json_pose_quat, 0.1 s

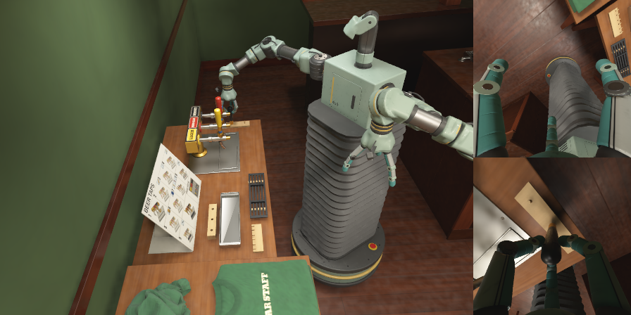R 292 -689 113, 0 0 -100, -99 17 0, 25, tips 0 -21 146, 17 10 147, -17 9 146. L 334 357 451, 0 0 -100, 84 -54 0, 142, tips 0 82 147, 71 -41 147, -71 -41 147. Base. Camera 1059 855 1204, -34 -68 -65, -86 51 -8
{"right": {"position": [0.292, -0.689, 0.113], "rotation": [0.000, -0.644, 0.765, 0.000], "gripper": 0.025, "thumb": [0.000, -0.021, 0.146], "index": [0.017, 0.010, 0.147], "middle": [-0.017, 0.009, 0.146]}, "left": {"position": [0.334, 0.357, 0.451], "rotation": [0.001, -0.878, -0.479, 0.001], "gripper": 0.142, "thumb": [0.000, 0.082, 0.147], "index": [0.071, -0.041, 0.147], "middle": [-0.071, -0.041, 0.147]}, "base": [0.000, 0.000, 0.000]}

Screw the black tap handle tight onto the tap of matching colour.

{"right": {"position": [0.292, -0.690, 0.144], "gripper": 0.010, "thumb": [0.000, -0.013, 0.143], "index": [0.005, 0.004, 0.141], "middle": [-0.007, 0.004, 0.141]}}
